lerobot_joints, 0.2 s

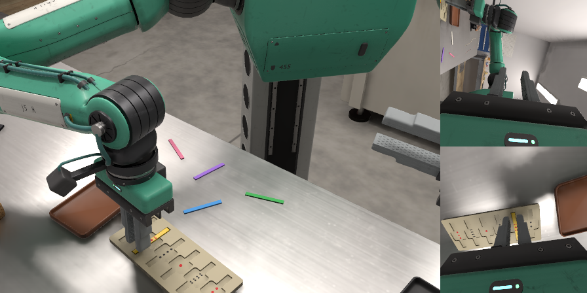R joints 44 72 -43 126 78 -100 102, 444 -380 32, 3 -4 -100, -82 -58 0, 13. L joints 60 12 -47 79 143 -77 29, 546 -92 250, -58 -80 14, 16 5 99, 28. Torso joints 563. Camera 936 -347 556, -79 14 -60, 18 98 0
{"right_j1.pos": 44.1, "right_j2.pos": 72.5, "right_j3.pos": -43.4, "right_j4.pos": 126.3, "right_j5.pos": 78.0, "right_j6.pos": -99.5, "right_j7.pos": 102.1, "right_grip.pos": 12, "left_j1.pos": 59.6, "left_j2.pos": 11.6, "left_j3.pos": -47.0, "left_j4.pos": 79.0, "left_j5.pos": 142.8, "left_j6.pos": -76.8, "left_j7.pos": 28.6, "left_grip.pos": 25, "t1.pos": 563.2}

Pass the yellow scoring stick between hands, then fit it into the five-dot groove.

{"right_j1.pos": 47.9, "right_j2.pos": 71.9, "right_j3.pos": -41.2, "right_j4.pos": 126.7, "right_j5.pos": 81.9, "right_j6.pos": -104.2, "right_j7.pos": 102.9, "right_grip.pos": 12, "left_j1.pos": 59.6, "left_j2.pos": 11.6, "left_j3.pos": -47.0, "left_j4.pos": 79.0, "left_j5.pos": 142.8, "left_j6.pos": -76.8, "left_j7.pos": 28.6, "left_grip.pos": 25, "t1.pos": 563.2}
